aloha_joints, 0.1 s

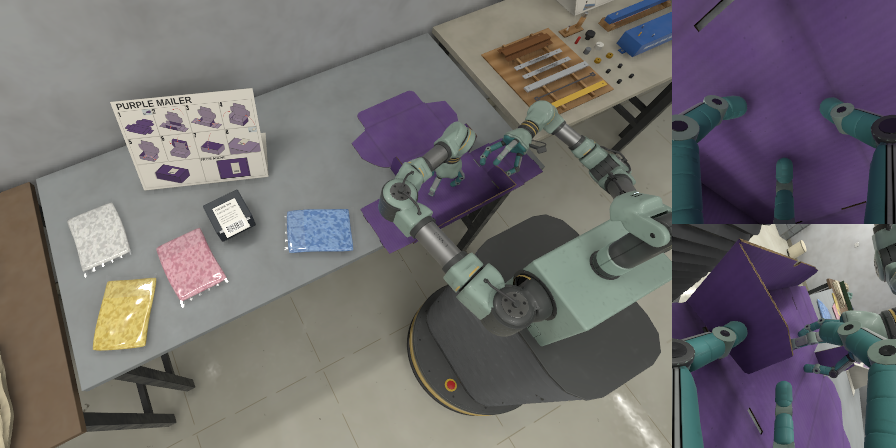R joints 44 42 -36 87 -86 106 130, 448 -145 871, -29 91 -29, 77 40 50, 73, tips 0 -45 147, 38 22 147, -39 22 146. L joints 89 16 -92 91 -124 106 41, 500 23 818, -1 0 -100, 100 -1 -1, 75, tips 0 44 147, 40 -22 147, -40 -23 147. Torso joints 248. Base. Camera 26 657 1978, 39 -20 -90, -46 -89 0
[1.556, 0.271, -1.605, 1.583, -2.169, 1.857, 0.711, 0.53, 0.000, 0.044, 0.147, 0.040, -0.022, 0.147, -0.040, -0.023, 0.147, 0.774, 0.740, -0.634, 1.514, -1.496, 1.856, 2.276, 0.51, 0.000, -0.045, 0.147, 0.038, 0.022, 0.147, -0.039, 0.022, 0.146, 0.248, 0.000, 0.000, 0.000]

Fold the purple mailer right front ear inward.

[1.526, 0.272, -1.616, 1.600, -2.194, 1.831, 0.736, 0.49, 0.000, 0.046, 0.147, 0.026, -0.023, 0.147, -0.038, -0.029, 0.149, 0.779, 0.677, -0.642, 1.665, -1.557, 1.777, 2.338, 0.50, 0.000, -0.043, 0.147, 0.038, 0.022, 0.147, -0.039, 0.022, 0.146, 0.247, 0.000, 0.000, 0.000]
